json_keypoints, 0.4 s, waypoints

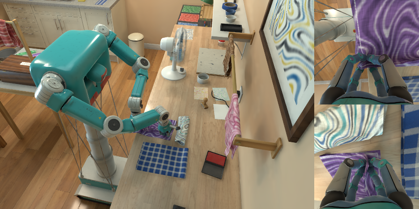R 529 -40 932, 15 17 -97, -84 -50 -21, 2, tips 0 -9 122, 7 0 121, 0 6 119, -9 0 122. L 336 -30 932, 0 0 -100, 74 67 1, 2, tips 0 9 122, 8 0 123, 0 -6 122, -6 0 121. Base. Camera 669 -909 2011, -16 71 -69, 98 22 -1
{"right": {"points": [511.0, -60.2, 1048.9, 537.7, -34.5, 934.3, 519.4, -45.3, 929.7], "thumb": [0.0, -9.1, 121.5], "index": [7.2, 0.0, 120.8], "middle": [0.0, 6.1, 119.3], "ring": [-9.0, 0.0, 121.7]}, "left": {"points": [335.7, -30.5, 1051.6, 344.2, -22.8, 931.6, 328.2, -37.3, 931.5], "thumb": [0.0, 8.6, 122.4], "index": [8.4, 0.0, 122.8], "middle": [0.0, -6.3, 121.7], "ring": [-6.4, 0.0, 121.5]}, "base": [0.0, 0.0, 0.000]}

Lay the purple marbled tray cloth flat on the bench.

{"right": {"points": [512.1, -67.2, 1045.6, 538.0, -41.8, 930.8, 521.1, -51.7, 926.5], "thumb": [0.0, -0.5, 116.5], "index": [-5.3, 0.0, 113.1], "middle": [0.0, -3.8, 113.7], "ring": [5.0, 0.0, 113.2]}, "left": {"points": [335.6, -33.9, 1048.5, 343.3, -26.8, 928.5, 328.4, -40.2, 928.4], "thumb": [0.0, 9.7, 121.4], "index": [7.9, 0.0, 121.2], "middle": [0.0, -7.9, 121.2], "ring": [-8.0, 0.0, 121.1]}}
